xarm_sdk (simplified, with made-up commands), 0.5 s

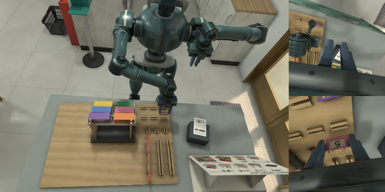R 443 61 89, 26 2 -97, -7 100 0, 49. L 300 169 385, -1 -1 -100, -8 100 -1, 16. Base. Camera 984 -133 1086, -54 5 -84, -3 100 9
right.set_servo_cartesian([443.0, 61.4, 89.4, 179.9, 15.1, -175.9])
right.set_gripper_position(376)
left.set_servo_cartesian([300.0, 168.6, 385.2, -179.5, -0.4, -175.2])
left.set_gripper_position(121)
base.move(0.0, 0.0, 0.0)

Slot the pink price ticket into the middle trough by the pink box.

right.set_servo_cartesian([447.8, -24.8, 172.1, 180.0, 15.0, -176.1])
right.set_gripper_position(300)
left.set_servo_cartesian([300.0, 168.4, 385.3, -179.6, -0.3, -175.2])
